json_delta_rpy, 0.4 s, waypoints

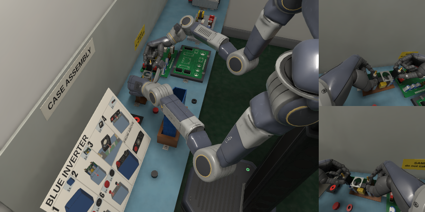R 534 -219 123, 7 73 -68, 100 -5 5, 10, tips 15 29 124, 16 64 125, 7 44 67, -10 40 59, -21 39 54. L 534 -109 123, 7 -72 -69, -100 -5 -5, 10, tips 15 -29 124, 15 -64 126, 7 -44 69, -10 -40 60, -21 -40 54. Base. Camera 253 622 950, 16 -59 -79, -96 -29 2

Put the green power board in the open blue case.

{"right": {"position": {"x": 0.3, "y": 0.0, "z": 6.3}, "rotation": {"roll": 0.0, "pitch": -0.1, "yaw": 0.0}, "grip": 0.00, "thumb": {"thumb_x": 1.2, "thumb_y": 17.5, "thumb_z": -5.0}, "index": {"index_x": 1.8, "index_y": -17.0, "index_z": -5.1}, "middle": {"middle_x": 0.0, "middle_y": 1.0, "middle_z": -4.0}, "ring": {"ring_x": 0.0, "ring_y": 1.0, "ring_z": -2.5}, "little": {"little_x": 0.0, "little_y": 1.0, "little_z": -1.6}}, "left": {"position": {"x": 0.3, "y": 0.0, "z": 6.4}, "grip": 0.00, "thumb": {"thumb_x": 1.2, "thumb_y": -17.6, "thumb_z": -5.0}, "index": {"index_x": 3.0, "index_y": 18.9, "index_z": -6.1}, "middle": {"middle_x": 0.1, "middle_y": -0.1, "middle_z": -4.9}, "ring": {"ring_x": 0.0, "ring_y": -1.2, "ring_z": -3.4}, "little": {"little_x": -0.3, "little_y": -1.4, "little_z": -3.5}}, "base": {"forward": 0.1, "left": -0.1, "turn_left": 0.0}}
